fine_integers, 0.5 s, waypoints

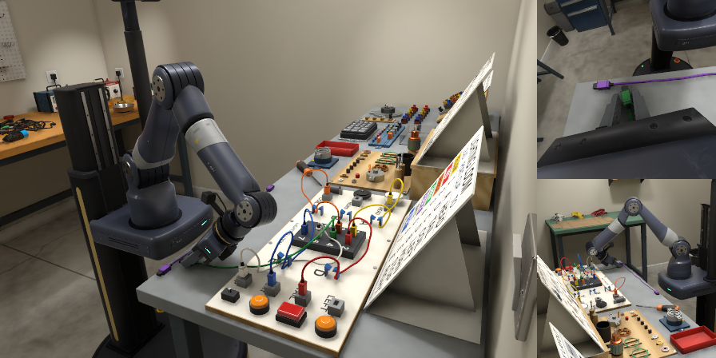R 372 -202 16, -75 -13 -64, -18 98 1, 23. Base. Camera 924 -781 511, -46 81 -37, 88 48 -6
37180,-20211,1559,2041,-22615,879,2288,0,0,0

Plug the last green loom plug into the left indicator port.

37198,-20249,1592,2060,-22622,893,0,-4,-8,-1
